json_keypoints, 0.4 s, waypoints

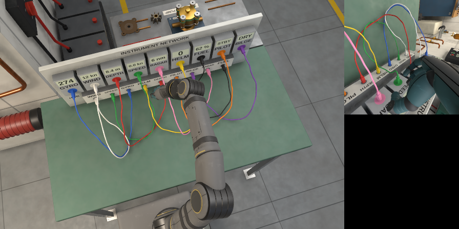R 525 -113 265, 69 -24 -68, 0 94 -33, 26, tips 13 13 90, 13 66 91, 5 37 62. Base. Camera 66 -12 1181, 35 -10 -93, -29 -96 -1
{"arm": {"points": [442.1, -84.1, 347.0, 525.2, -134.4, 272.9, 525.1, -91.4, 257.7], "thumb": [13.5, 13.1, 90.3], "index": [13.2, 65.9, 91.4], "middle": [5.4, 36.7, 62.3]}, "base": [0.0, 0.0, 0.000]}

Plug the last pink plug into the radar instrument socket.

{"arm": {"points": [376.8, -85.3, 346.9, 451.0, -134.6, 263.3, 447.8, -92.0, 247.7], "thumb": [13.4, 12.9, 90.3], "index": [13.1, 66.1, 91.3], "middle": [5.4, 36.5, 61.7]}}
